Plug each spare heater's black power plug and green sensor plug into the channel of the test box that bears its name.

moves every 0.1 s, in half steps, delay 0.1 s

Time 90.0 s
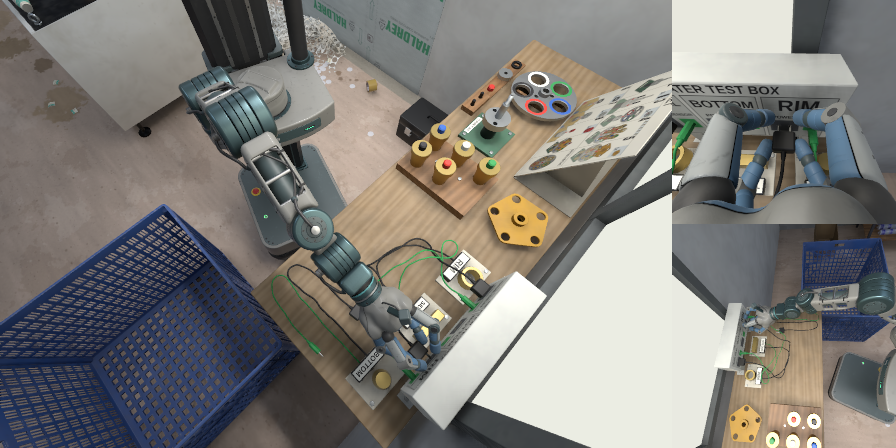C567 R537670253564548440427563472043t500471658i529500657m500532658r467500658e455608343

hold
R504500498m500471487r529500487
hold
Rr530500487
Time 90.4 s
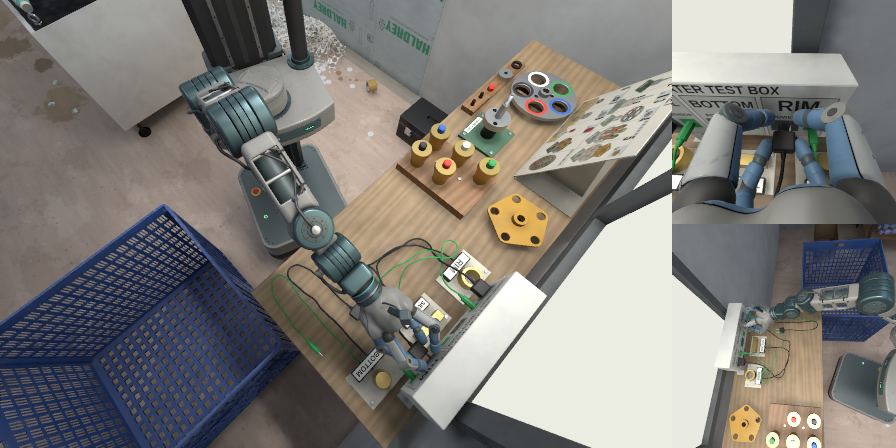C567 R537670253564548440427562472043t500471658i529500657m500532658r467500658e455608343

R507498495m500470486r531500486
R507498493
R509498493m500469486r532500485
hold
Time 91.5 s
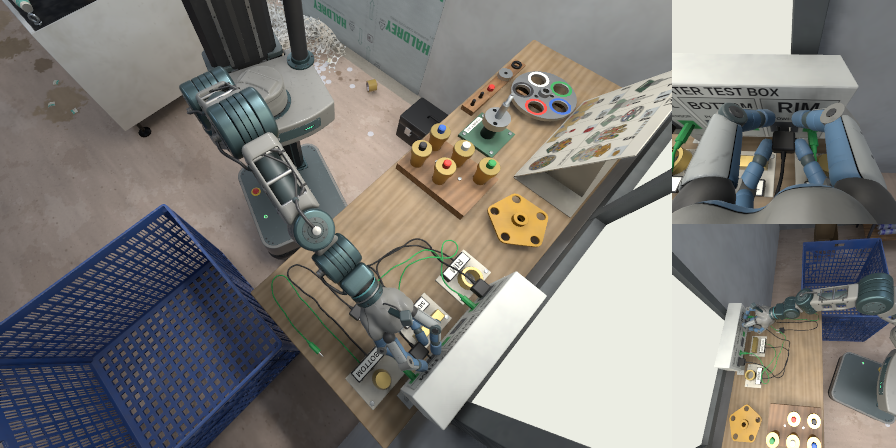C567 R537670253564547440428563471042t500471657i527500657m500532658r467500658e455608342

R497500504477498477500t500499500i504500502r537500482
R497500504477500477500i501500500m500465483r537500481
R497500506477500477500t500501500i499500499r538500481e492538497
R497498504477500477500m500464482r538500480
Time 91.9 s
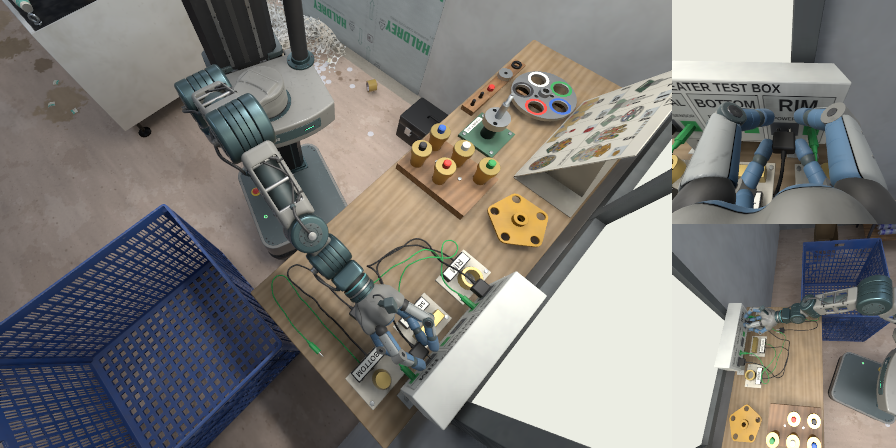C567 R537670254570528434437567461044t500470657i531500658m500532658r467500658e453612343

R500496502482500482500r539500480
R504500498491500491500m500463481
R507498493m500462480r539500479
R509496491m500461480
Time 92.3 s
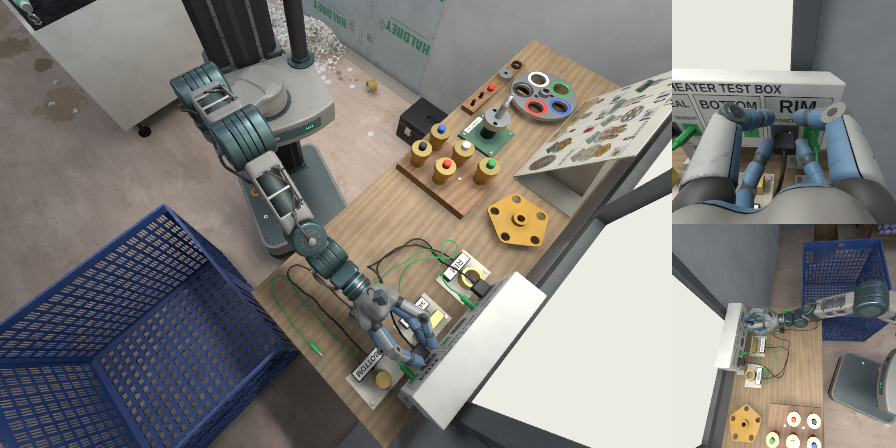C567 R536670254572514432443569455044t500471657i530500657m500533659r468500658e453618342

R514496486m500461479
R516498484
R518498484m500460478r539500478
R516498484498498498500r540500478
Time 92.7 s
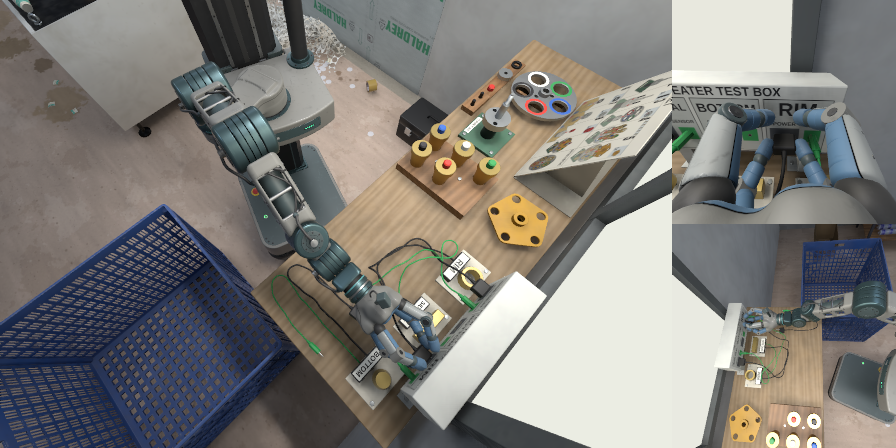C567 R538670252571515432443569456043t500471657i530500657m500533659r468500658e454618341

R514496484m500460478
Rm500459477
hold
Rr540500477
Rm500459476
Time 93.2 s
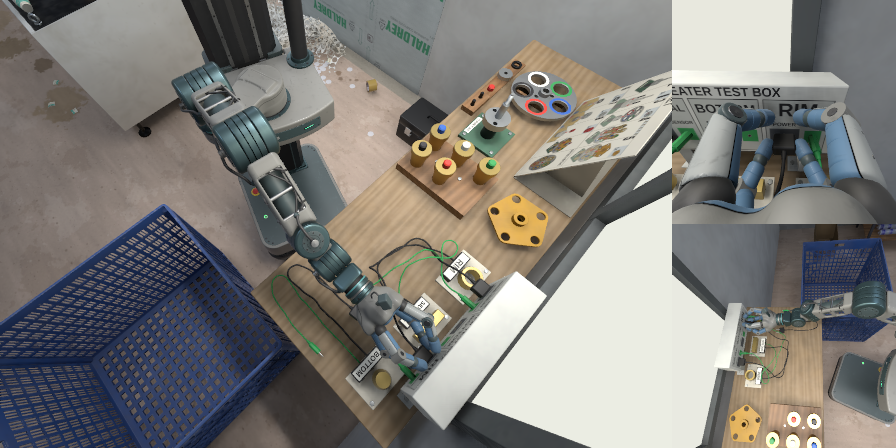C567 R538670252571516432443569456043t500471657i530500657m500532658r468500658e454618341

R511498489
R503498496
R500500500
R500500500
R502498500t500487500i512500500m500470482r529500482
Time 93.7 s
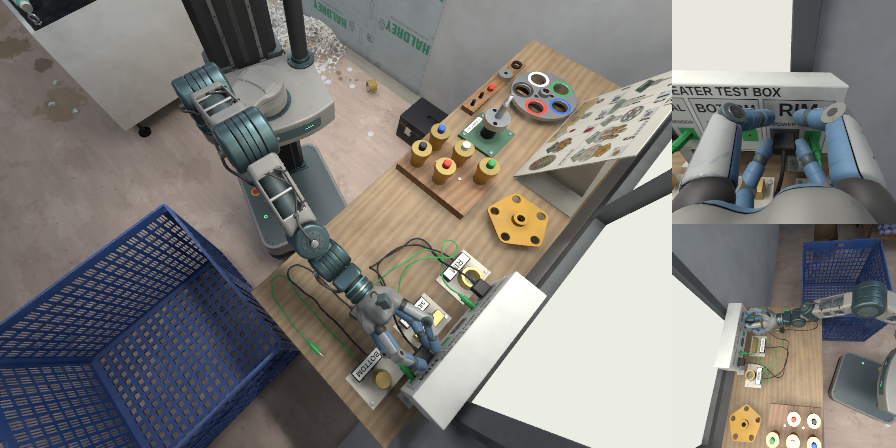C567 R538670252572515432443569455043t500471657i530500657m500533658r468500658e454618341

R504496498t500486500i513500500m500473483r526500483
Rt500489500m500475484r523500484
R502496498m500477486r521500486
Ri503500500m500479488r520500488
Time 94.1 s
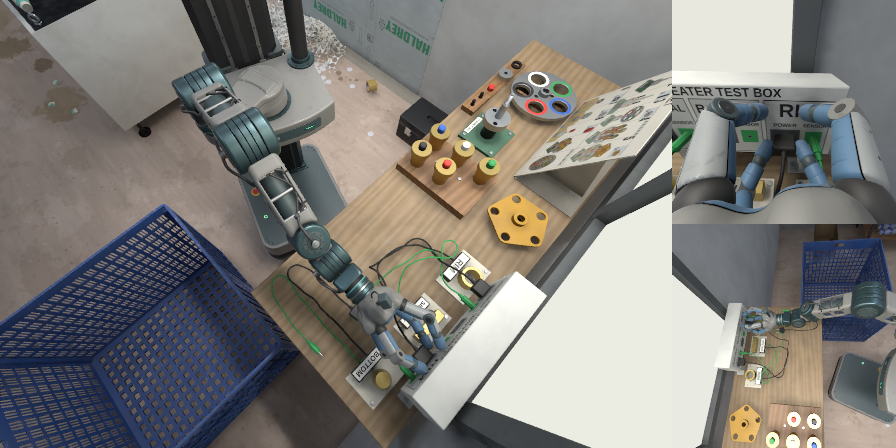C567 R538670252572514432443569455056t500458657i540500657m500533656r468500656e454618341

Ri504500501m500480490r518500490
Rm500482491r516500492
Ri505500501m500483492r515500493
Ri506500501m500485493r513500494
Rm500486494r511500495
Ri506500501m500488495r509500496
Rm500489495r507500496
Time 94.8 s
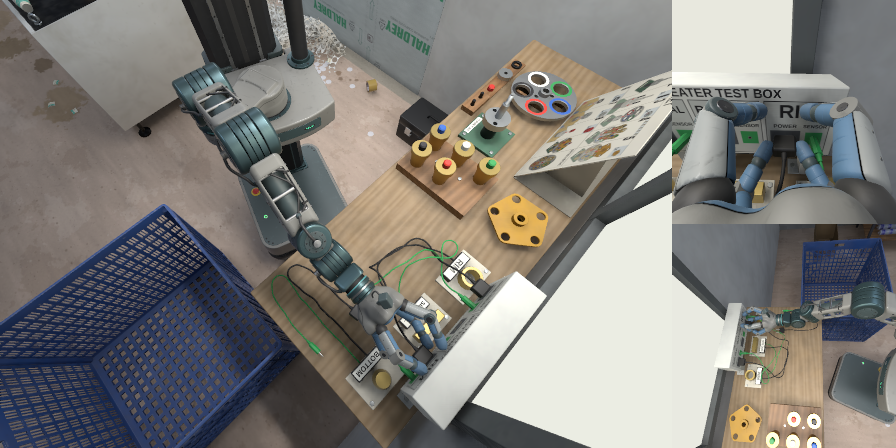C567 R538670252571514431444569455058t500457657i542500657m500534655r467500655e454618341

Ri506500501m500491496r506500497
Rm500492497r504500498
Ri505500502m500494498r502500500
Ri505500502m500495498r501500500
Rm500497499r499500501
Rm500498499r498500501
Rm500499500r496500501
Rm500501500r495500502
Rm500502500r494500502
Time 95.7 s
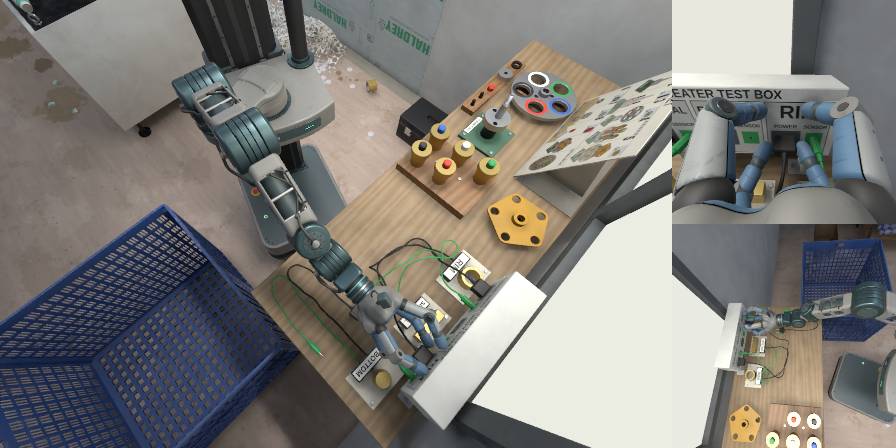C567 R538669252572513432444570455060t500457657i544500658m500536656r463500656e454618341

Rm500503501r495500502
Ri503500501m500504501r496500501
Rm500505501
Rm500505501
R485498508i502500500m500506501
